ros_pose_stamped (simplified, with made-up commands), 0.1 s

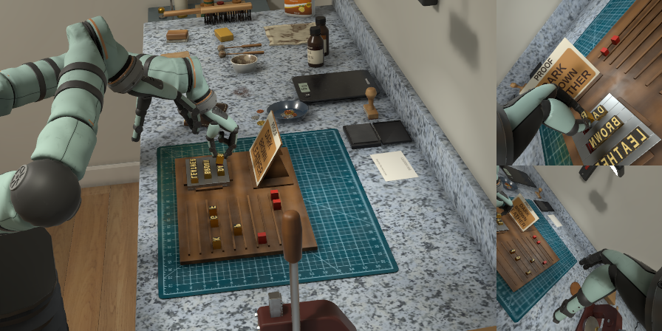R 419 -206 326, 0 0 -100, 100 0 0, 81, tips 13 -10 103, 18 89 104, 3 90 105. L 582 151 67, -20 3 -98, -96 17 21, 4, tips 12 -28 104, 13 -51 105, 5 -38 53. Base. Camera 261 -1457 952, 20 85 -49, 96 -27 -6
right_pose: {position: {x: 0.4193, y: -0.2056, z: 0.3264}, orientation: {x: 0.706, y: 0.708, z: 0.000, w: 0.000}}
right_gripper: {position: 0.0806}
right_thumb: {thumb_x: 0.0126, thumb_y: -0.0103, thumb_z: 0.1033}
right_index: {index_x: 0.0178, index_y: 0.0890, index_z: 0.1043}
right_middle: {middle_x: 0.0034, middle_y: 0.0896, middle_z: 0.1053}
left_pose: {position: {x: 0.5822, y: 0.1513, z: 0.0670}, orientation: {x: 0.638, y: -0.763, z: -0.077, w: 0.070}}
left_gripper: {position: 0.0038}
left_thumb: {thumb_x: 0.0124, thumb_y: -0.0280, thumb_z: 0.1040}
left_index: {index_x: 0.0130, index_y: -0.0511, index_z: 0.1051}
left_middle: {middle_x: 0.0053, middle_y: -0.0376, middle_z: 0.0527}
base: {forward: 0.0000, left: 0.0000, turn_left: 0.000}

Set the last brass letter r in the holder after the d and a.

right_pose: {position: {x: 0.4191, y: -0.2059, z: 0.3264}, orientation: {x: 0.706, y: 0.708, z: 0.000, w: 0.000}}
left_pose: {position: {x: 0.5828, y: 0.1560, z: 0.0666}, orientation: {x: 0.638, y: -0.763, z: -0.081, w: 0.068}}
left_gripper: {position: 0.0000}
left_thumb: {thumb_x: 0.0136, thumb_y: -0.0413, thumb_z: 0.0994}
left_index: {index_x: 0.0150, index_y: -0.0383, index_z: 0.1004}
left_middle: {middle_x: 0.0052, middle_y: -0.0371, middle_z: 0.0533}
